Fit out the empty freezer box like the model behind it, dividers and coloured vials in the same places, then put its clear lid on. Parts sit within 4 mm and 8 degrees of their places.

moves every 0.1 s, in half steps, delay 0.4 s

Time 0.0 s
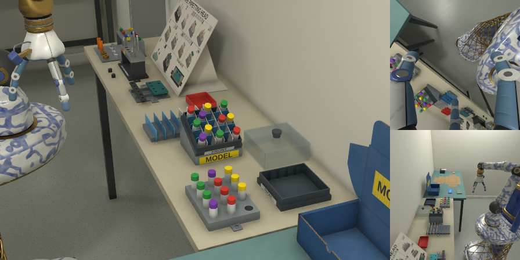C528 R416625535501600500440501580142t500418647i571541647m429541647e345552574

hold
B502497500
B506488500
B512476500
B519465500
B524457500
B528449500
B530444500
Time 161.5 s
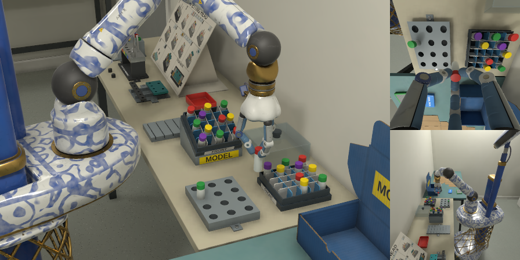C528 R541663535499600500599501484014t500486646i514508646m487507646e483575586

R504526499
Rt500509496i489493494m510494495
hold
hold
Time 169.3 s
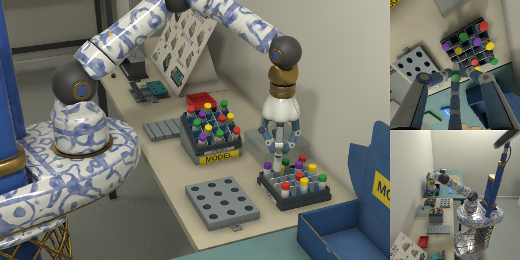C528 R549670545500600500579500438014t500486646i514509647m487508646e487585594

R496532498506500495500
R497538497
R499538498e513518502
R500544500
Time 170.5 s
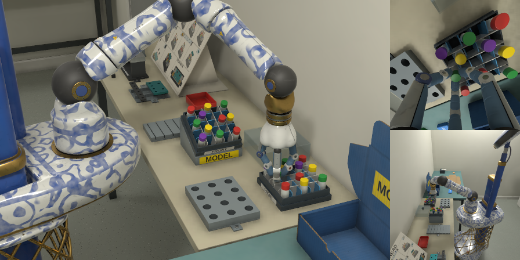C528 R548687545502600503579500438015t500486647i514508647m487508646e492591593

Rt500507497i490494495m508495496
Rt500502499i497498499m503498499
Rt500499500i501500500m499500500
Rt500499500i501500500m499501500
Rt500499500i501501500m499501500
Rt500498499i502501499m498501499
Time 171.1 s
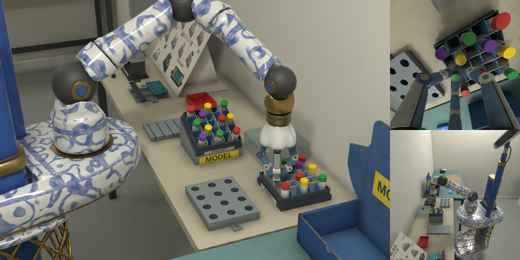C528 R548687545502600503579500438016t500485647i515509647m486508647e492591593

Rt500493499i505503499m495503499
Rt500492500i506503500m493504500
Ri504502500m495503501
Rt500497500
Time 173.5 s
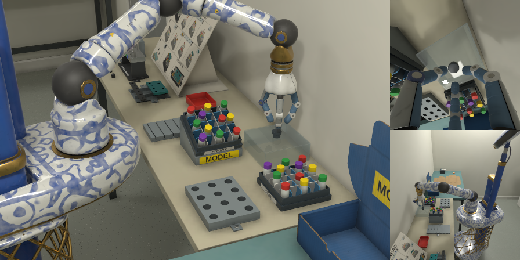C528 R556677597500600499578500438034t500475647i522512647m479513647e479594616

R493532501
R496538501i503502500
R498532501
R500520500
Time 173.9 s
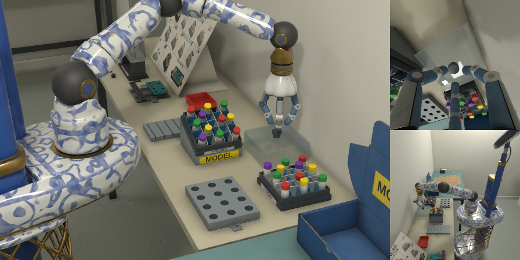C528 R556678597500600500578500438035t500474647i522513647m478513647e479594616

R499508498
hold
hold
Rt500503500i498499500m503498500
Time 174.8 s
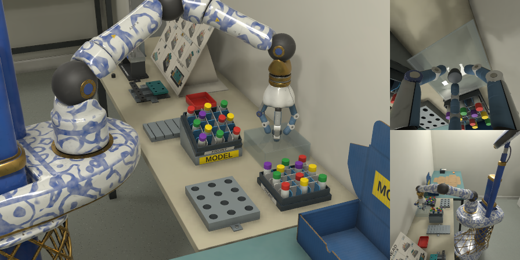C528 R555685597500600500578500438037t500474647i524514647m477513647e480597617

Rt500505500i495498500m505497500
Rt500501499i499499499m502499499
Rt500510495i487492493m513492493
Rt500519490i476486485m524486484
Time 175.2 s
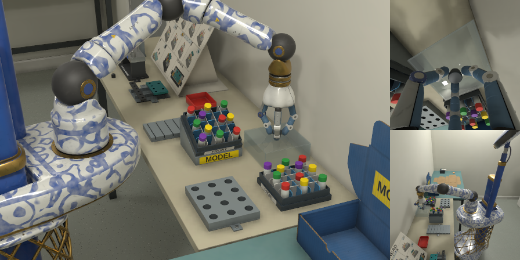C528 R555685597500600500578500438026t500479647i519511647m482510647e480597617

R500494500t500525486i469482478m530482477
R500472500m529483478
R502448499i471483479
R501428489m529484479e489472491
R502416475e494470484
R504416449e501466470
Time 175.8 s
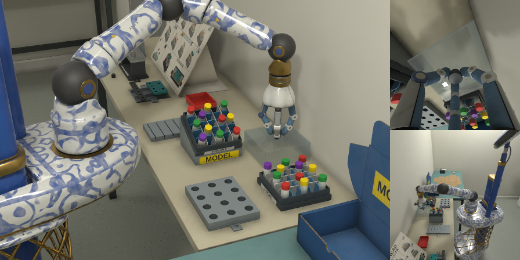C528 R555683597500600500578500438020t500482646i516510646m485509646e480596617

R509424424e512470458
R512444403
R513464395501502502500
R511482389
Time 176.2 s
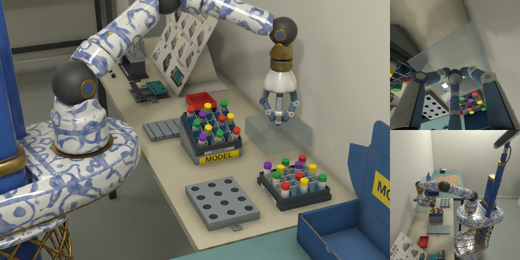C528 R556669594500600500579499438020t500482646i517510646m485509646e478589613

R512494387
R512504390e537512448
R512512396
R508526433
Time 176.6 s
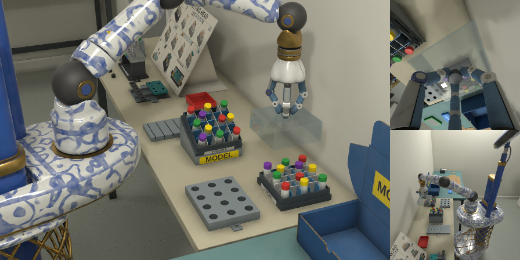C528 R558659573500600500578500437020t500482646i517510646m485509646e484585601

R504538471499502498500
R500528494
hold
hold
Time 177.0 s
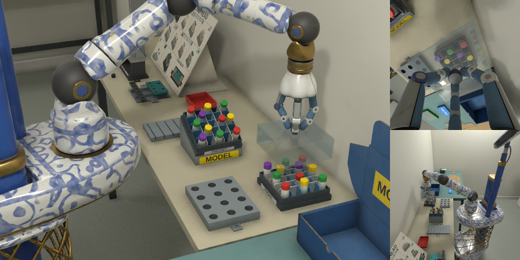C528 R561660551499600501578501437020t500482646i517510646m485509646e491588591

hold
hold
hold
R498514501
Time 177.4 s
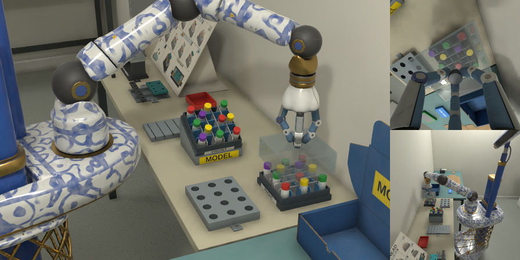C528 R561665549500600500577500437020t500482646i517510646m485509646e492589591

R498532501
R498544501
R499546498
R499538498
R500530500e507518505
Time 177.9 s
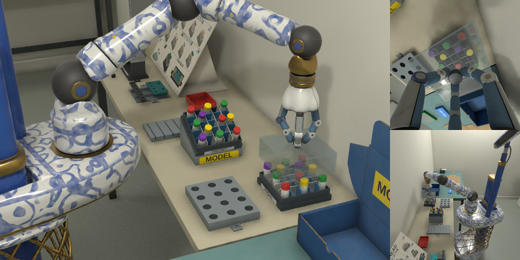C528 R561667549500600500577500437020t500482646i517510646m485509646e492590592

R500524500
R500524500
R499520498
R499518498
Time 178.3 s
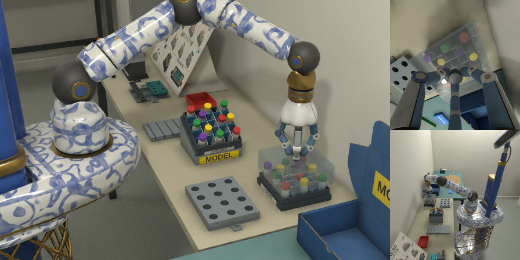C528 R561677549500600500577500437020t500482646i517510646m485509646e494594592

R500510500
hold
hold
R500498500t500512494i485490491m516491491
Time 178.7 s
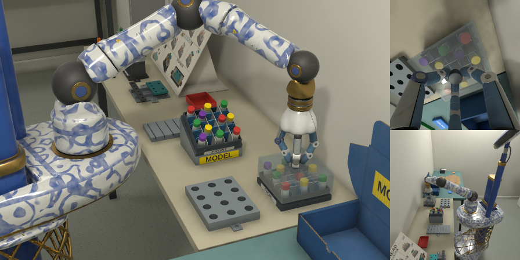C528 R560681549500600500577500437020t500482646i516510646m485509646e495596592

R500496500t500499500i499500500m501500500
R500494500i501500500m499500500
R498490501t500499500i501501500m499501500
R498476501t500499499i501501499m499501499
R500460500t500498499i501501499m498501499
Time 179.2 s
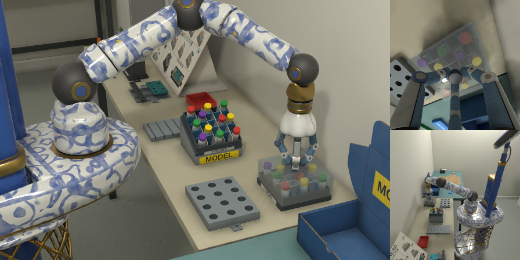C528 R561682549500600500577500437023t500480646i518510646m484509646e495596592

R500440500t500491500i507504500m491505500
R496426501t500485501i512507501m487507501
R480420501t500488501e475462508
R460420505e463454515
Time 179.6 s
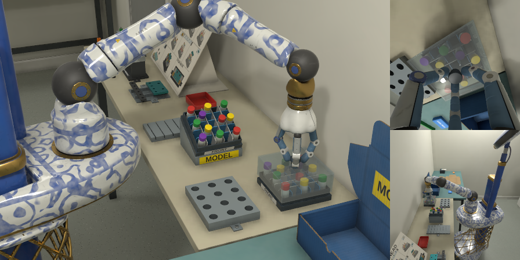C528 R561677549500600500577500437027t500478645i519511646m482511646e494594592

R441426508e450446521
R431438508
R438454508
R454468505
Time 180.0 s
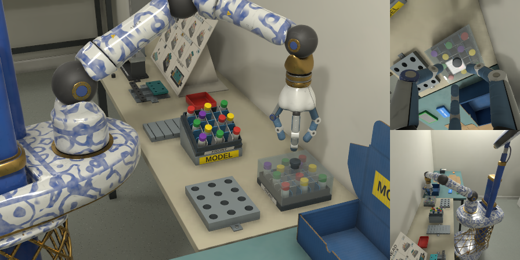C528 R556661550501600500577499437054t500464646i530518647m470517647e488585593

R476482502
hold
hold
hold
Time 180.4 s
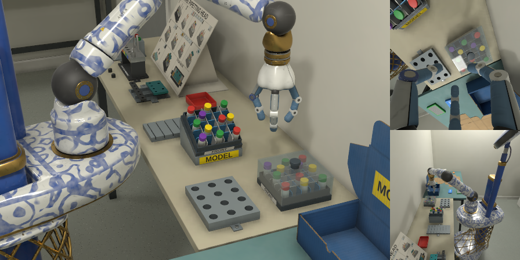C528 R543650551501600500578499437055t500464647i531518647m470517647e477575597

hold
hold
hold
hold
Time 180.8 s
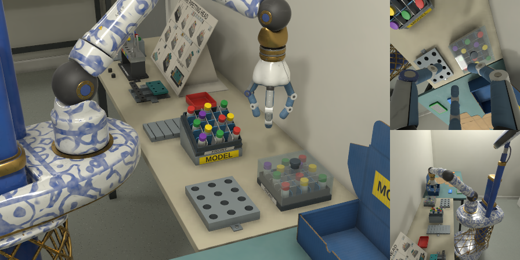C528 R543649551500600500578500437055t500464647i531518647m470517647e476575597

hold
hold
hold
hold
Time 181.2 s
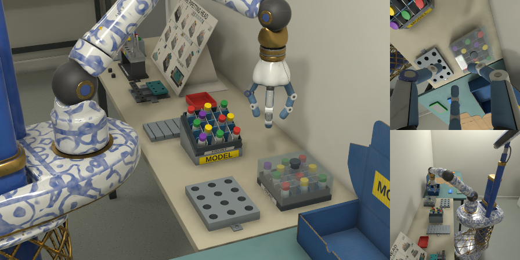C528 R543649551500600500578500437055t500464647i531518647m470517647e477575597

hold
hold
hold
hold
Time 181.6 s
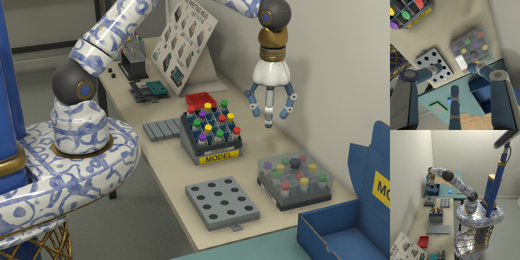C528 R543649551500600500578500437055t500464647i531518647m470517647e477575597

done
